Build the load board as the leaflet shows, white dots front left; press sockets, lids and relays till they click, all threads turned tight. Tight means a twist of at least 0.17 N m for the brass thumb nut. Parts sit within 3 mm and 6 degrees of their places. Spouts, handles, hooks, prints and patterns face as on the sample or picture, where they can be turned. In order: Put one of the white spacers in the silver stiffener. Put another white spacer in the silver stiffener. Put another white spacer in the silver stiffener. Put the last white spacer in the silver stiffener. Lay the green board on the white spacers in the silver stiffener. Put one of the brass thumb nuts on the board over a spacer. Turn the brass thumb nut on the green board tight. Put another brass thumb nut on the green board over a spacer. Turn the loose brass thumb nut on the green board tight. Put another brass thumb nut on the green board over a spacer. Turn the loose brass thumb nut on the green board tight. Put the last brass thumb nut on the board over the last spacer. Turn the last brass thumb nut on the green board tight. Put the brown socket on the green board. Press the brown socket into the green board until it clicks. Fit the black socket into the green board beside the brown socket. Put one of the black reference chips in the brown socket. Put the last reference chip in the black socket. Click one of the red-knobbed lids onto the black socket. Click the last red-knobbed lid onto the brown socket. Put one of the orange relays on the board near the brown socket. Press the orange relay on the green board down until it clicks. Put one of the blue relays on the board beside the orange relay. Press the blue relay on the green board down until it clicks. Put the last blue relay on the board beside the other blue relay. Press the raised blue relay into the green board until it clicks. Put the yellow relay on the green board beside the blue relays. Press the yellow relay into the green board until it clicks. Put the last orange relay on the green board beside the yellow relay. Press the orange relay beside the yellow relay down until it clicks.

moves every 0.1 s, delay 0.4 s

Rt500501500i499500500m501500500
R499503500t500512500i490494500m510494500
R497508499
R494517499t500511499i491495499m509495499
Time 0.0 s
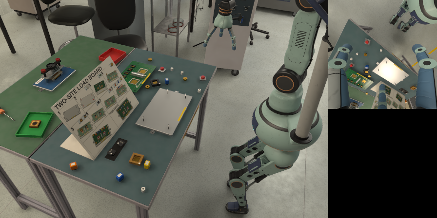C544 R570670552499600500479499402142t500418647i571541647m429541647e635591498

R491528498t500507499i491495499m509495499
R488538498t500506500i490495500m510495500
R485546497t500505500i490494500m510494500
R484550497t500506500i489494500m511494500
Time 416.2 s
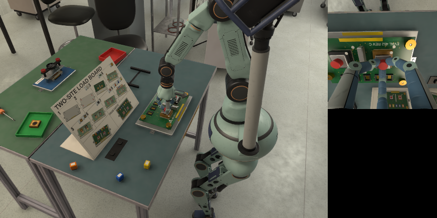C544 R502731493500600500419500441016t500486646i515509646m486508645e550597488

hold
hold
R499505500t500511495i485492493m514492493
R499502501t500501500i498499500m502499500
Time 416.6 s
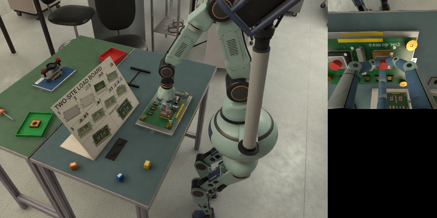C544 R502732493500600500419500441016t500486645i515509645m486508645e549597488

Rt500498500i502501500m498501500
R499501500t500496500i503502500m497502500
R500499500i503502500m497502500
R500495500
R500488500t500498500
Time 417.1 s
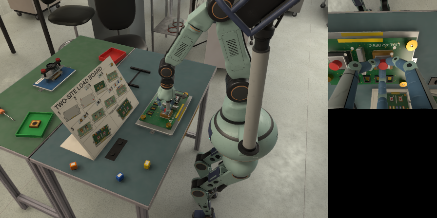C544 R502732493500600500419500441019t500484646i516509646m485509646e550597488

R500484500t500497500m499501500
R500487500t500497500m498501500
R500492500t500497501i501501501m498501501
R500496500
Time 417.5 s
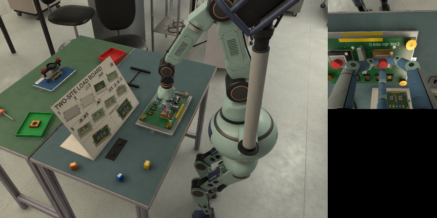C544 R502728493500600500419500441026t500480646i519511646m482511646e552596487

hold
hold
hold
hold
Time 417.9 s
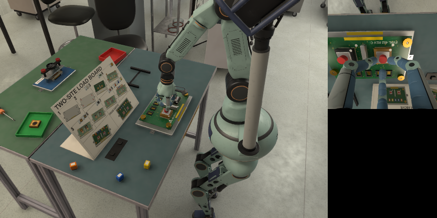C544 R502725493500600500419500441030t500477646i520511647m480512647e556595487

B501502500
B504506500
B509513500
B514520500
B517526500
B520529500
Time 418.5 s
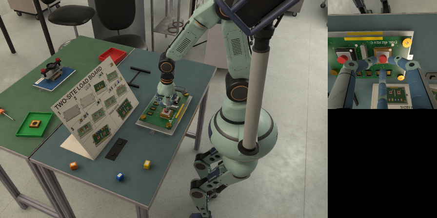C544 R501725492500600499419500441031t500477647i520512647m480512647e555595486

B522532499
B523533499
B522533500
B521531500
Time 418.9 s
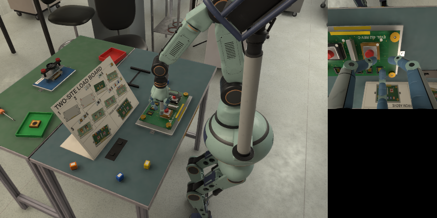C544 R492725483500600500419500441031t500477647i520512647m480512647e546595477

B519528500
B516524500
B512518500
B508511500
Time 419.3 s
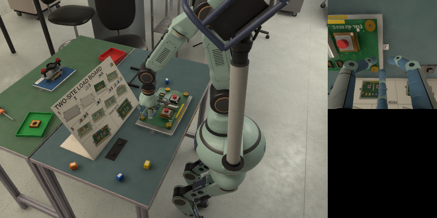C544 R479725471500600500419500441031t500477647i520512647m480512647e533595465

B503505500
hold
hold
hold
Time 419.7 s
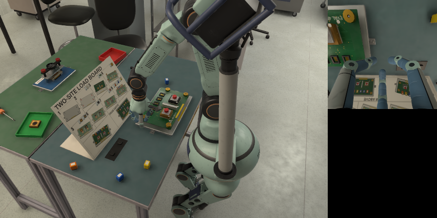C544 R472725464500600500419500441031t500477647i520512647m480512647e526595458

hold
R497497498500502500500
R494494495500505500500
R486494490500510500500
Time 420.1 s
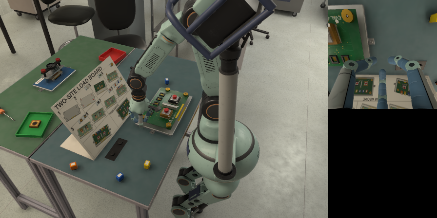C544 R472725464500600500419500441031t500477647i520512647m480512647e526595458

R478495484500516500500t500494500i505503500m495502500
R468497477500524500500
R462498472500529500500m496502500
R457499468500532500500
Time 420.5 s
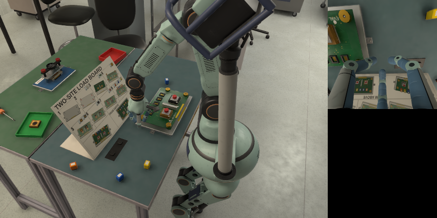C544 R469723462500600500415500448031t500477647i520512647m480512647e525595458

R455500467500534501500
R454500466500535501500
R454500466499536501500
R453500466499536501500
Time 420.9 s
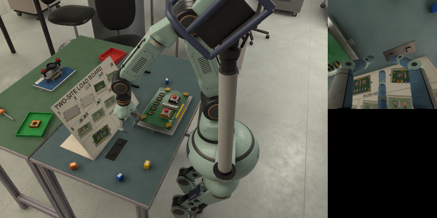C544 R453722450501600500401501487041t500471647i525514647m475514647e514599455

R453500467500535501500
R454501466500535501500
R454502466499535501500
R456505468499534501500
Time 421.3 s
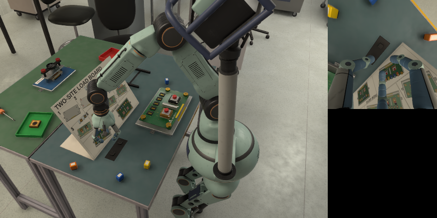C544 R432722435501600500408501540042t500471647i525515647m475514647e500607449

R461510472500530501500
R470518479500523501500
R480523486500516501500
R489521493500508501500
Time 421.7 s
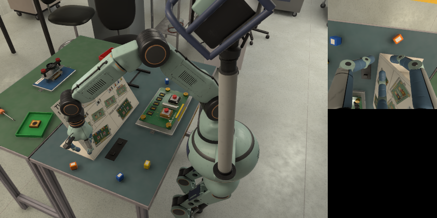C544 R412723420501600499441501581042t500471647i525515647m475514647e485620441

R496515498499503501500
R500508500
hold
R500500500
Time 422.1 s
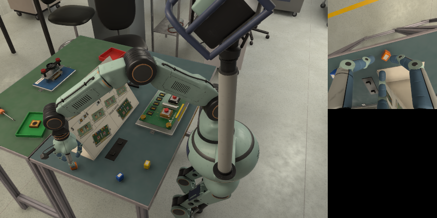C544 R402731413501600500463500593042t500471647i525515647m475514647e477631436

hold
hold
hold
hold
R500504500
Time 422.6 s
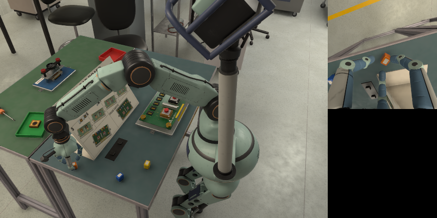C544 R402733413500600499464501593042t500471647i525515647m475514647e476632436

R500508500
R500513501
R500515501
R500513500
R500510500
R500505500
hold
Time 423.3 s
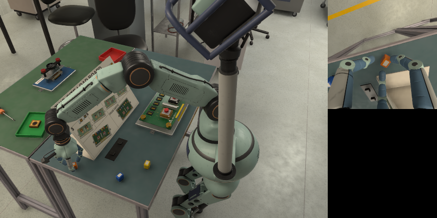C544 R402737413500600499464501593042t500471647i525515647m475514647e475634436

hold
Rt500505500i495497500m505497500
hold
Rt500505500i495497500m505497500
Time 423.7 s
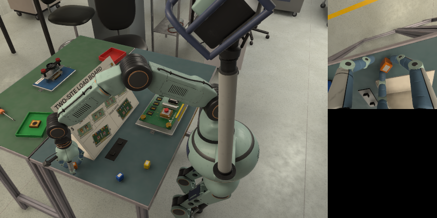C544 R402741413500600499464501593042t500471647i525515647m475514647e474635436

Rt500505500i495497500m505497500
Rt500505500i499499500m501500500
Rt500505500i499500499
Rt500505500
Rt500505500
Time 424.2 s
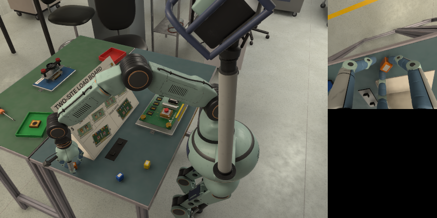C544 R402741413500600499464501593032t500476647i521512647m479511647e474635436

Rt500505500m501500499
Rt500505500
Rt500505500
Rt500505500i499500500
